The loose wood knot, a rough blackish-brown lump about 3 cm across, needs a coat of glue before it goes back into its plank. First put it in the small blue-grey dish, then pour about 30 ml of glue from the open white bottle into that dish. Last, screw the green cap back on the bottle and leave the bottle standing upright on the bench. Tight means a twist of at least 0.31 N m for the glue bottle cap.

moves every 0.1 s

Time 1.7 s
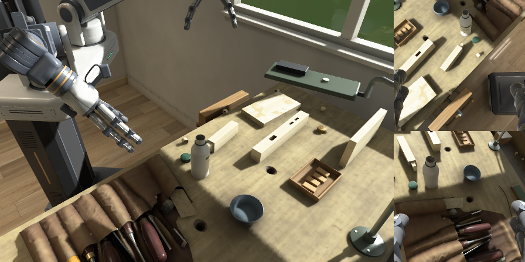C540 R457600368564577503536473411126t500425646i512574647m488574647e408561388 L507576471503588453401510512126t500575645i512426647m488426647e484534507

R499499501t500501500i500499500m500499500 L499499501t500499500i500501500m500501500
R500501500500500501500t500509500i500491500m500491500 L499500499500501499500t500491500i500509500m500509500
R502504499500499502500t500512500i500488500m500488500 L499503497501504498500t500488500i500512500m500512500
R506510498501499504500t500511500i500489500m500489500 L499507493502508497500t500489500i500511500m500511500
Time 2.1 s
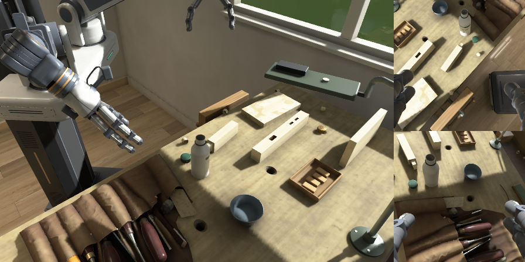C540 R458601367563578503537474411111t500435646i512563647m488563647e409561388 L507577470503588453402511516112t500565646i512436647m488436647e484534507

R509517497501498506500t500508499i500490499m500490499 L499511489503511496500t500492500i500511500m500511500
R512522496501498508500t500506500i500489500m500489500 L499514486503514494500t500493500i500511500m500511500
R513525495501497509500t500506500i500489500m500489500 L498516484504516493500t500494500i500511500m500511500
R514527496501497509500t500506500i500488500m500488500 L497518484504517493500t500494500i500511500m500511500
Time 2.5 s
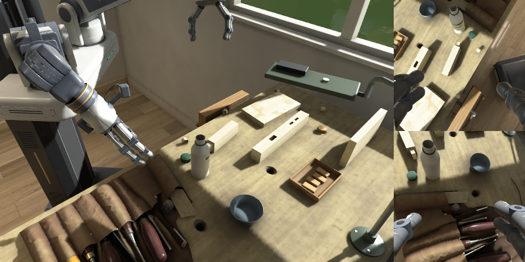C540 R463612365553585507543480412090t500443646i512551647m488551647e417565384 L506584464501591458409518537090t500557646i512449647m488449647e485538500

R514528497501496510500t500507500i500489500m500489500 L495519483504518493500t500494500i500511500m500511500
R514528498501496510500t500508500i500489500m500489500 L495518483504518494500t500493500i500511500m500511500
R513528498500496510500t500508500i500488500m500488500 L494519483504518494500t500492500i500511500m500511500
R513529498500497510500t500509500i500488500m500488500 L495519484504518494500t500491500i500510500m500510500
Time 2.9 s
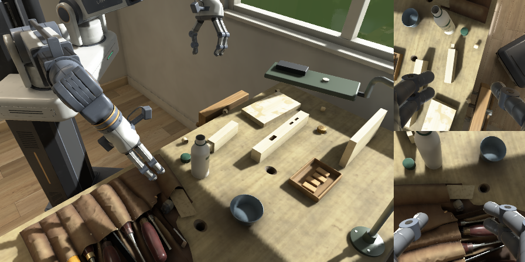C540 R469624364540591510550488414068t500452646i512537647m488537647e429571379 L504592456499593463423523560069t500548646i512462647m488462647e484544491

R513528499500496510500t500509500i500488500m500488500 L494519484504519494500t500491500i500505500m500505500
R513529500500496510500t500509500i500495500m500495500 L493519484504518494500t500491500i500504500m500504500
R513529502499496510500t500511500i500495500m500495500 L492520484504518494500t500490500
R512530502499496509500t500512500 L492520485504518495500t500496499i500505499m500505499
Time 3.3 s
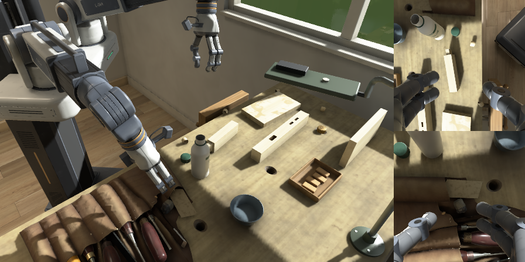C540 R474638364525596512556496418047t500464646i512529647m488529647e441579377 L502601449498595470444524579053t500537646i512467647m488467647e483550482

R510530502499496508500t500501499 L492520485504519495500t500486497i500513497m500513497
R507528502499497506500t500509498i500491498m500491498 L492521484504519495500t500495499i500503499m500503499
R505524502499498504500t500505500i500499500m500499500 L492520483504518495500t500500501i500496501m500496501
R502517501t500510498i500494498m500494498 L491521484504518496500
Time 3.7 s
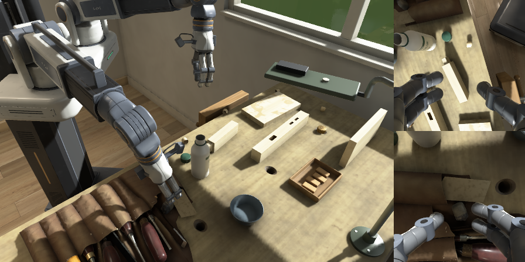C540 R477650364517598512560500420034t500472645i512524646m488524646e449588376 L499610442497597476469522593045t500532645i512470646m488470646e481557472

R500510501500499501500t500501501i500503501m500503501 L490521484503519496500t500503501
R499503501 L491521484503519496500i500498500m500498500
R499500501500500500500i500504501m500504501 L491521484504519496500
L491521484504518496500
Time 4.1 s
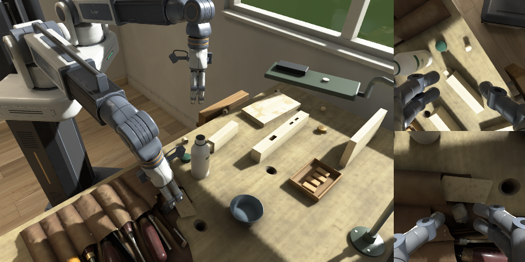C540 R477652364516598512560500420036t500473646i512526647m488526647e450590376 L496620435497598483497517598049t500534646i512467647m488467647e479564463

L490521483504518496500
L490522483504519497500
L490522483503519497500
L491522483503519497500
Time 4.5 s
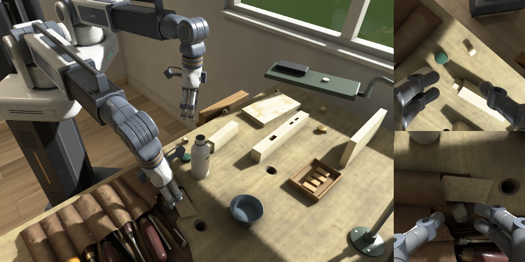C540 R477652364516598512560500420037t500472646i512526647m488526647e450590376 L492630428498599489525511596049t500534646i512467647m488467647e476572453

L491522483504519497500
L491522483504519498500
L491522483504519498500
L491523483504518498500
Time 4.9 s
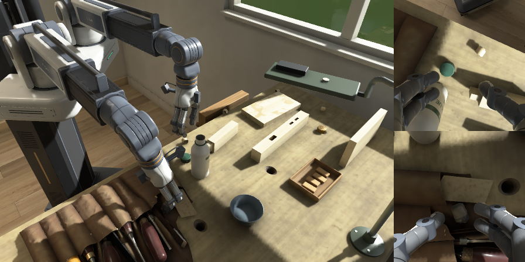C540 R477652364516598512560500420037t500472646i512526647m488526647e450590376 L489640420498600496551504586049t500534646i512467647m488467647e473580443

L492524484503517498500
L494524486503514499500
L496523490502510499500
L498519494501506499500
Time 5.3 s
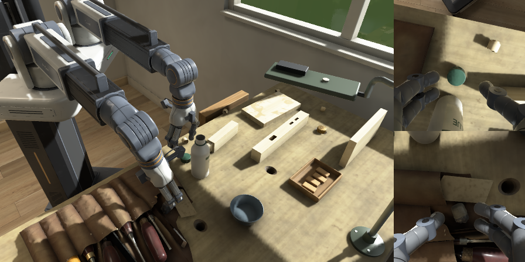C540 R477652364517598512560500420037t500472646i512526647m488526647e450590376 L487650414500600500565500576049t500534646i512467647m488467647e471589434

L499513498500503499500
L500507500
hold
hold
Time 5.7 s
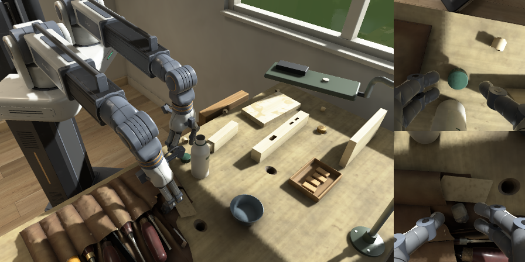C540 R477652364517598512560500420037t500472646i512526647m488526647e450590376 L487653414500600500567500575049t500534646i512467647m488467647e470592433

hold
hold
hold
R499497502 L499497502
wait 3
R500499501500499500500 Lt500497499i500501500m500501500
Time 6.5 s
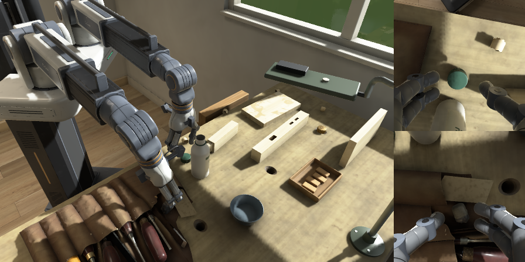C540 R477651364517598512560500420037t500472646i512527647m488527647e450590376 L487653414500600500567500575049t500534646i512467647m488467647e470592434

R500500501500497500500 L500501500t500494498i500504499m500504499
R500502500500495500500 L500504500t500498500i500501500m500501500
R500502500500494500500 L500505500t500496500i500504500m500504500
R499502500500494500500 L500504500t500502501i500500501m500500501
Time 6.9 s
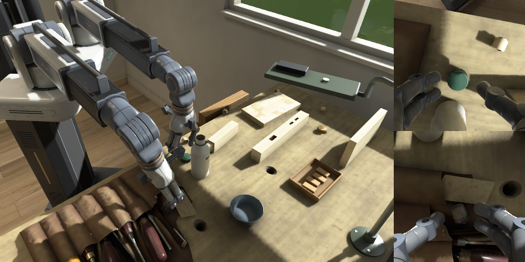C540 R477652364516598514565500424037t500472646i512527647m488527647e451591375 L487655414500600500567500575043t500530645i512469646m488469646e470593433

R499502500500495500500 L501504500
R499503500500495500500 L501504500
R500502500500495500500 L500504500
R500502500499495500500 L500504500
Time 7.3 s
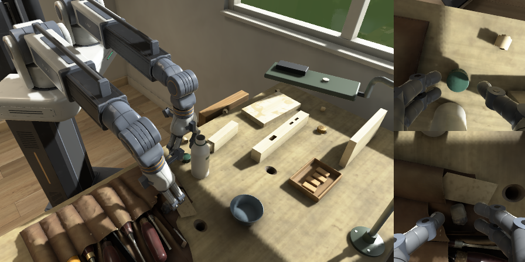C540 R477654364514598515571500429037t500472646i512527647m488527647e452593374 L488657413500600500567500575045t500531646i512469647m488469647e471595433

R500503501 L500505500
R499504501 L500505500
R499504501500499500500 L499504501
R499504501 L499504501
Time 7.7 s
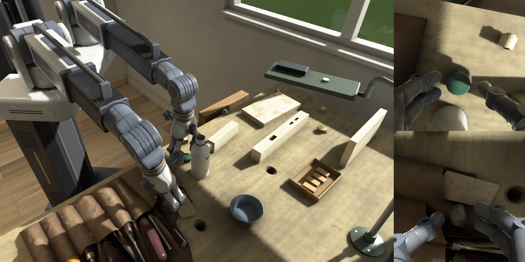C540 R477656364514598515573500431037t500472646i512527647m488527647e452594374 L488659413500600500567500575045t500531646i512469647m488469647e471598432

R500504501 L499504501
R500504501 L500504501
R500504501 L499503501
R499504501 L499503501
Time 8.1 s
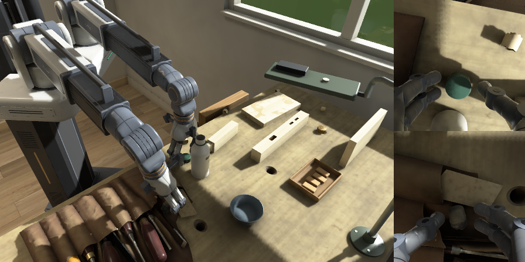C540 R477659364514598515573500432037t500472646i512527647m488527647e452596374 L488662413500600500567500575045t500531646i512469647m488469647e471600432

R499503501 L499503501
R499501501 L500504501
L500505501
L500498501
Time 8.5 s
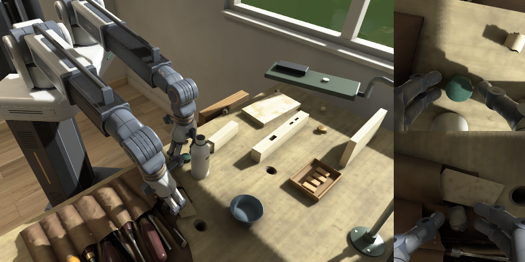C540 R477660364514598515573500432037t500472646i512527647m488527647e452597374 L488663412500600500567500575045t500531646i512470647m488470647e471601432

hold
hold
hold
hold
hold
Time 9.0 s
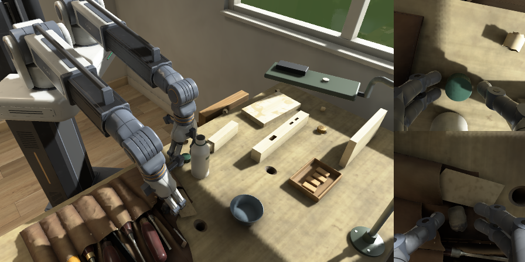C540 R477660364514598515573500432037t500472646i512527647m488527647e452597374 L488663413500600500567500575045t500531646i512469647m488469647e471600432

hold
Rt500505500i500495500m500495500 L499497502t500495500i500505500m500505500
Rt500506500 Li500506500m500506500
Rt500506500i500495500m500495500 Lt500495500i500506500m500506500
Rt500506500i500494500m500494500 Lt500495500i500506500m500506500
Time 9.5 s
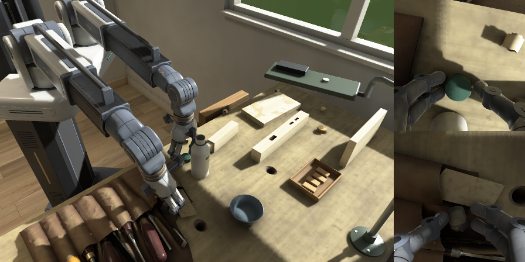C540 R477660364514598515573500432026t500478646i512522647m488522647e452597374 L488662413500600500567500575034t500526646i512475647m488475647e471600432

Rt500506500i500495500m500495500 Lt500495500i500506500m500506500
Rt500506500i500494500m500494500 Lt500495500i500506500m500506500
Rt500506500i500494500m500494500 Lt500499500i500506500m500502500
Rt500501500i500494500m500499500 Li500506499m500501499
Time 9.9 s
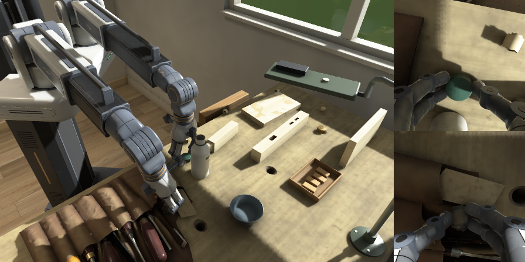C540 R477660364514598515573500432015t500484646i512515647m488517647e452597374 L488662413500600500567500575027t500524646i512480647m488478648e471600432

Ri500494499 Lt500496499i500502499m500504499
Ri500494500 Lt500492497i500503498m500506498
Ri500495500 Lt500491497m500506498
Rt500504499i500499500m500496499 Li500504499
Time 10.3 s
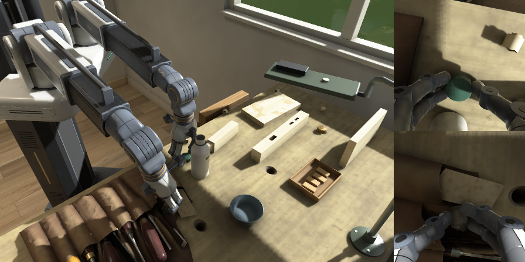C540 R477660364514598515573500432014t500483646i512510647m488517647e452597374 L488662413500600500567500575026t500522645i512481647m488479647e471600432

Rt500508497i500498498m500494498 Li500505499m500507498
hold
Rt500508497i500496498m500494498
Rm500493498
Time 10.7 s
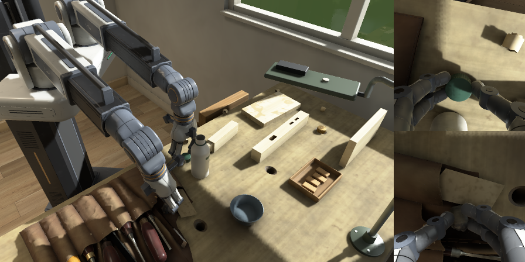C540 R477660364514598515573500432011t500485645i512510646m488517647e452597374 L488662413500600500567500575025t500522645i512481647m488479647e471600432

Ri500496499 Lt500492498
Rm500492498 Li500505498
Lm500508498
Rt500508497 Li500506498
Rm500492497
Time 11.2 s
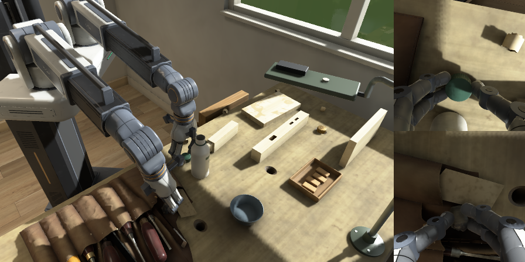C540 R477660364514598515573500432011t500485645i512510646m488517647e452597374 L488662413500600500567500575025t500522645i512481646m488479647e471600432

R499498501 L500498501
R499493501t500507498 L500492501i500505499m500507498
R500488501m500493498 L499484501t500493498
R503481500500502499500t500506498m500494498 L499475502499499499500i500504499
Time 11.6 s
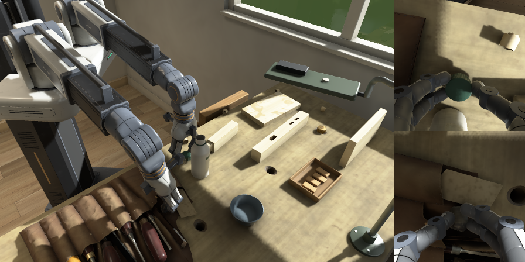C540 R477658364514598515573500432009t500486645i512509646m488516647e452596374 L488660413500600500567500575025t500522645i512481647m488479647e471598433

R508477499500504499500i500498499 L500467503497497498500m500506498
R517478497499508499500m500494498 L500464505494494496500
R525481496499512498500t500503499i500499499 L500463507492491494500
R531487496499515497500t500499502i500500502m500500502 L499466509490489493500m500506499
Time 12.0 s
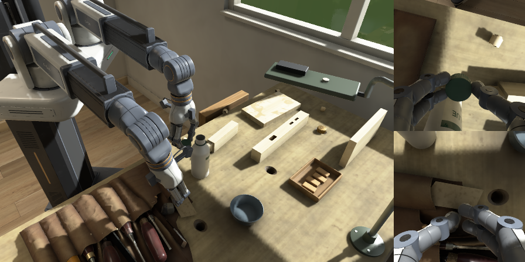C540 R484650362517598512565498424000t500491644i512507645m488510645e456589373 L488646414506600493560502580025t500522645i512481647m488479647e468586438

R522492497499511498500t500501502i500499502m500498502 L499479507493492496500
R509497500t500501502i500498502m500497501
Rt500504501i500497500m500495500 L500499500499500500500
R499499501t500501499i500498499m500498499
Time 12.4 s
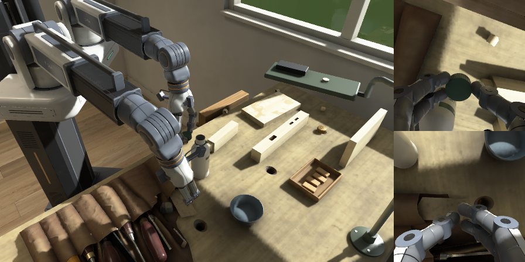C540 R490648361520598510557497418000t500493646i512505647m488508647e460588374 L488641415510599487555505584025t500522645i512481647m488479647e465582443

Rt500504498i500496498m500496498
Rt500506497i500495498m500495498
R498499502t500502499i500499499m500499499 L499496502499499499500
R496499502500499500500t500490501i500511501m500510501 L499493503498497499500
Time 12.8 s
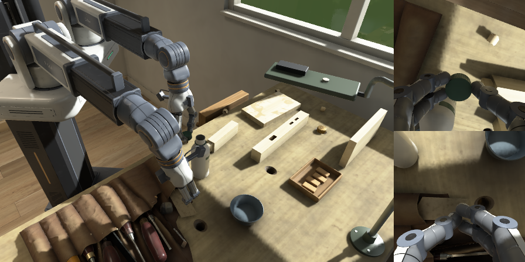C540 R490648361520598510558497418000t500494645i512504646m488505645e460588374 L488640416511598486554506584025t500522645i512481647m488479647e465582443

R493500502500497500500t500479501i500519500m500520501 L499489505496495498500
R490501502500495501500t500479501i500521501m500520501 L499485507493492497500
R487502503500494501500i500515500 L498481509491489496500
R485503503501494501500 L497478511490488496500
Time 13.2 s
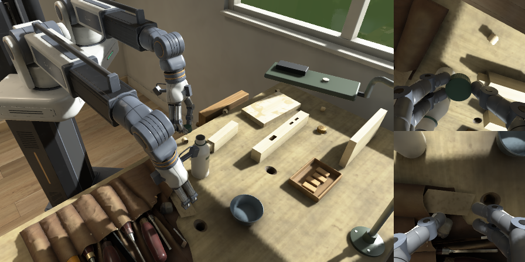C540 R486650362518598512563498423035t500473646i512525647m488525647e458589374 L488634418518596478543512589025t500522645i512481647m488479647e461579449

R484503503501494501500 L497477512489487495500
R484503503500493501500 L497477512489487496500
R485503504500493501500 L496479512489487496500
R486502503500494501500 L495480513488487497500
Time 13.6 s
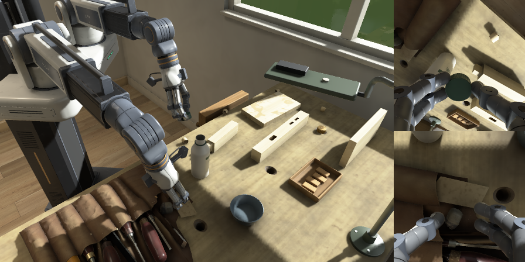C540 R479652363515598514570499429037t500472646i512527647m488527647e453590374 L487625422528590468527525593025t500522645i512481647m488479647e454574460

R489502502500496501500 L495481513489488497500
R492501502500497500500 L496484512490490498500
R495500502500498500500 L496488509492492498500
L497491506495495499500
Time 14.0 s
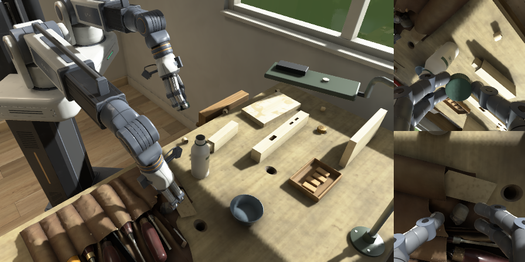C540 R476652363514598515573499432037t500472646i512527647m488527647e451591374 L485620426536584460515537592025t500522645i512481647m488479647e447572469

L498495503497497499500
L499498502499499500500
hold
hold
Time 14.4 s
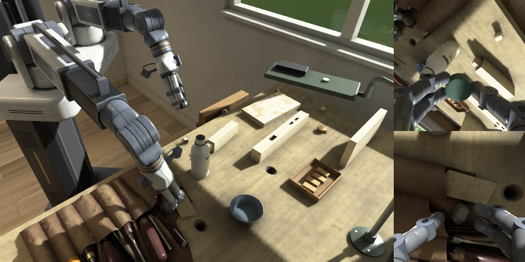C540 R476653363514598515573500432037t500472646i512527647m488527647e451591374 L485619427537584460514538591025t500522645i512481647m488479647e446572470

R499499501500501500500
R499500500500504500500
R499502500500508500500
R499504500500511500500
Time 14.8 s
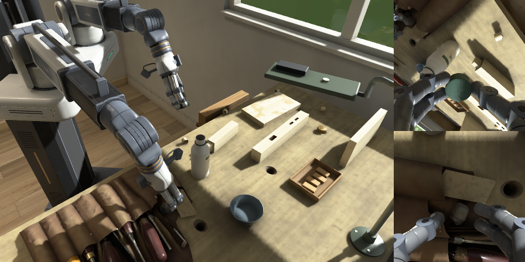C540 R476654363515598514568500426037t500472646i512527647m488527647e450592374 L485619427536584460514538591025t500522645i512481647m488479647e446572470

R498504501500512500500
R498504500500510500500
R499504500500508500500
R499504500500505500500
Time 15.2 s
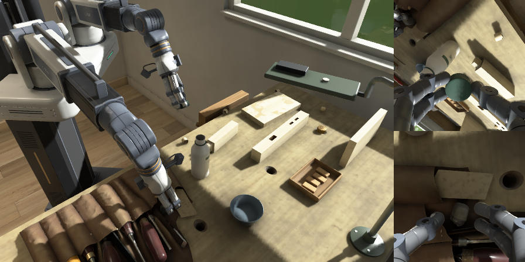C540 R476656362517598512557500418037t500472646i512527647m488527647e449594375 L485619427536584460514538592025t500522645i512481647m488479647e446572470

R499504501
R499505501
R500505502
R500504501
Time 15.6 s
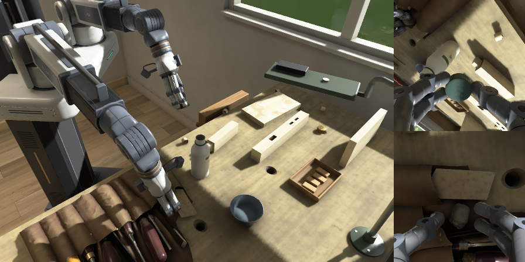C540 R476659363517598512556500417037t500472646i512527647m488527647e449596375 L485619427536584460514538592025t500522645i512481647m488479647e446572470

R500504501
R499504501
R499504501
hold
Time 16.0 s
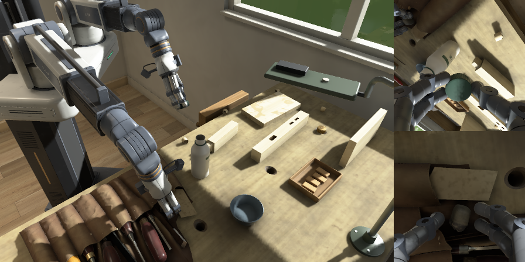C540 R476661363517598512556500417037t500472646i512527647m488527647e449598375 L485619427536584460514538592025t500522645i512481647m488479647e446572470

hold
R500499501t500505500i500496500m500496500
Ri500495500m500495500
Rt500506500m500495500
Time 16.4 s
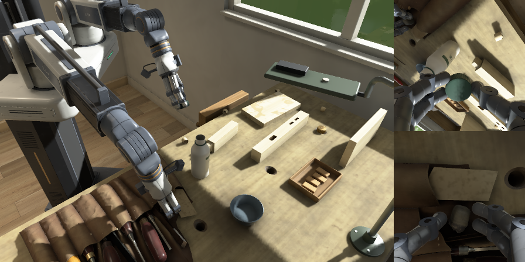C540 R476661363517598511556500417030t500476646i512523646m488523647e449598375 L485619427536584460514538592025t500522645i512481647m488479647e446572470

Rt500506500i500495500m500495500
Rt500505500i500495500m500495500
Rt500506500i500495500m500495500
Rt500505500i500495500m500495500
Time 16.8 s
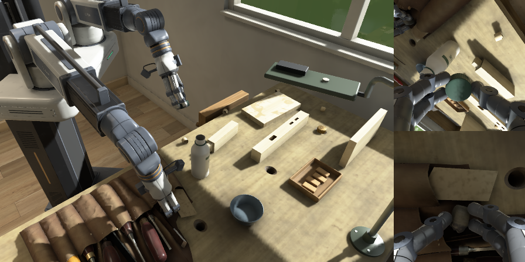C540 R476661363517598512556500417018t500483646i512518647m488518647e449598375 L485619427536584460514538592025t500522645i512481647m488479647e446572470

Rt500505500i500495500m500495500
Rt500501500i500495500m500499500
Rt500504498i500499499m500498499
Rt500507497i500497498m500495498
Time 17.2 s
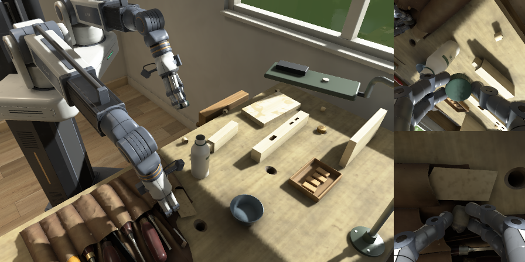C540 R476661363517598511556500417015t500484646i512516647m488517647e449598375 L485619427536584460514538592025t500522645i512481647m488479647e446572470

Rt500510496i500495498m500493498
Rm500493497
Rm500492497
hold
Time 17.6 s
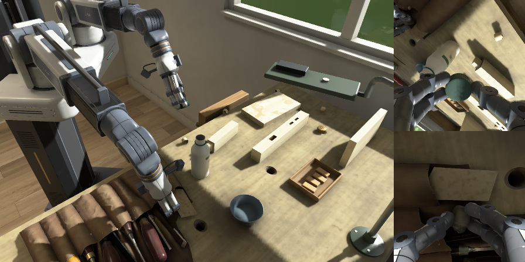C540 R476661363517598511556500417013t500485645i512515646m488517646e449598375 L485619427536584460514538592025t500522645i512481647m488479647e446572470

Lt500494499m500507498
hold
hold
R499494501m500493498 L500492501
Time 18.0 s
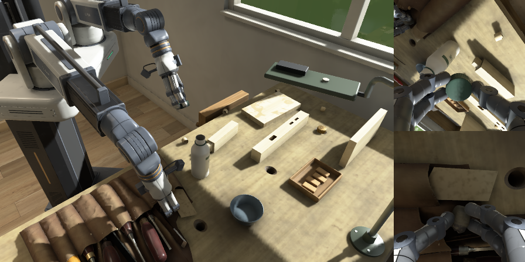C540 R476661363517598512556500417013t500485645i512515646m488517646e449598375 L485619427536584460514538592026t500523646i512481647m488479647e446572470

R500488501500501500500t500507498i500497499 L500486501
R503482500500502499500t500506498m500494498 L499480501499498500500
R509478499499503499500 L499478501498496501500
R518477497499506499500 L500481500496494503500
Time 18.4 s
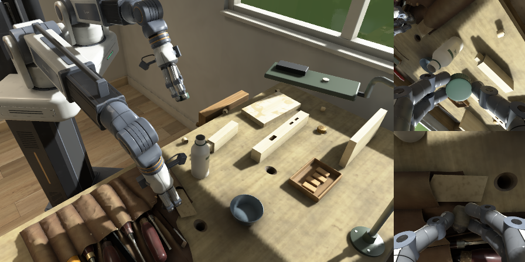C540 R479654362518598510553499415013t500485645i512515646m488517647e450593375 L485611427537584460510540591026t500523646i512481647m488479647e446567470

R528479495499510498500t500505498i500498499 L501488500495491504500
R539484494499514497500 L501499500494488505500
R546489495500516496500 L499508500493486506500
R549492496500517495500 L499515501494486507500
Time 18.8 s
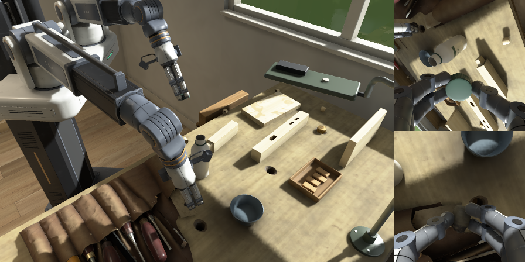C540 R496648359524597505535497406014t500485645i512515646m488517647e461588374 L486612426538583459491548587026t500523646i512481647m488479647e446566470

R550494498501517495500 L499517502495487507500
R550497500502517495500 L499516502496490505500
R549499502502517495500 L498511502497493504500
R544500504502516496500 L498506502
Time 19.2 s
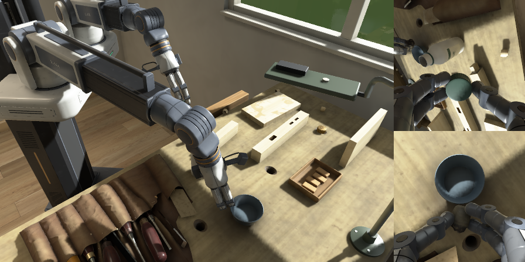C540 R517648359531595501511497401014t500485645i512515646m488517647e477589375 L485618427537584459476551583026t500523646i512481647m488479647e446572470

R538500505502513496500 L499502502499498501500
R528501504502510497500
R518500504502506498500 L499499501500500500500
R508499502501503498500
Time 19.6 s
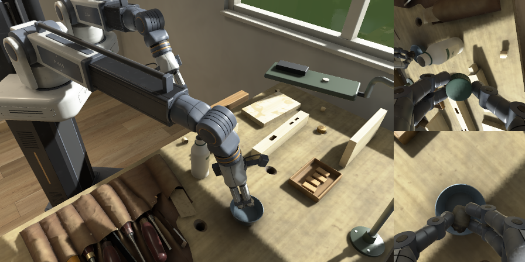C540 R528649360534594500498500400014t500485645i512515646m488517647e487590376 L485619427537584459475551582026t500523646i512481647m488479647e446572470

hold
L499498501
hold
R499499501
R500503502
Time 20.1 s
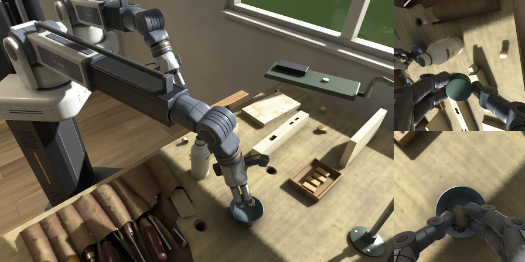C540 R528649360535594499498500400014t500485645i512515646m488517647e487590376 L485619427537584459475551582026t500523646i512481647m488479647e446572470

R502508502
R504514503
R504518503
R503518502
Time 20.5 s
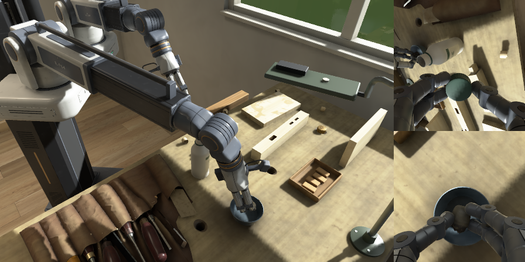C540 R530655361534594499498500400014t500485645i512515646m488517647e488595377 L485619427537584459475551582026t500523646i512481647m488479647e446572470

R501516501
R500511501
R499506501t500504499i500499500m500495499
R499502501t500501500m500498500
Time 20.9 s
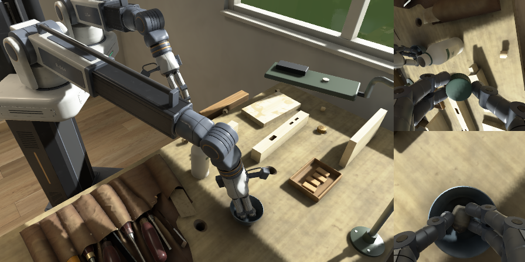C540 R530660361535594499498500400014t500485646i512516646m488517647e489600377 L485619427537584459475551582026t500523646i512481647m488479647e446572470

Rt500499500i500501500m500501500
Rt500498500i500502500m500502500
Rt500497500i500504500m500504500
Rt500496500i500505500m500504500
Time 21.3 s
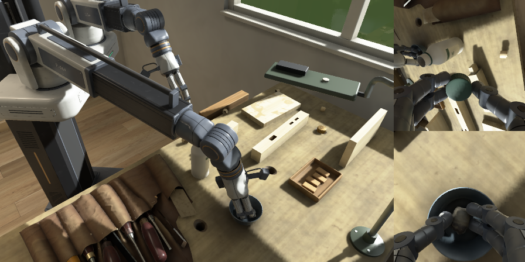C540 R530661361535594499498500400018t500483646i512518646m488519647e489601377 L485619427537584459475551582026t500523646i512481647m488479647e446572470

Rt500496500i500503500
Rt500496500m500501500
hold
Rm500499500
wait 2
